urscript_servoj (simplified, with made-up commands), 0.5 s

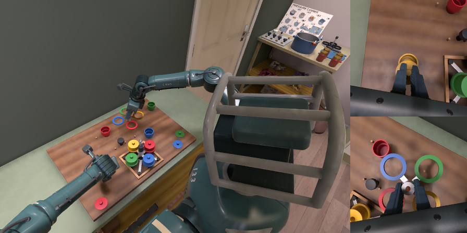R joints 102 20 -115 68 -71 55 1, 623 -84 120, 25 24 -94, 66 -75 -1, 21. L joints 106 51 -119 126 57 -60 -104, 459 175 96, 50 -9 -86, -18 -98 -1, 10. Torso joints 433. Base. Camera 5 315 849, 44 -55 -71, -71 -70 9
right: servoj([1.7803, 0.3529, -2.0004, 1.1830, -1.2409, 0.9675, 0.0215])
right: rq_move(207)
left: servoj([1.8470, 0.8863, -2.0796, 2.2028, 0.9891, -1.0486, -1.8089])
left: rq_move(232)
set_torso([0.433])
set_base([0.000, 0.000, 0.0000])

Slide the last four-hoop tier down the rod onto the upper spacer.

right: servoj([1.7866, 0.4070, -1.8915, 1.2416, -1.1695, 1.0843, -0.3668])
right: rq_move(220)
left: rq_move(255)
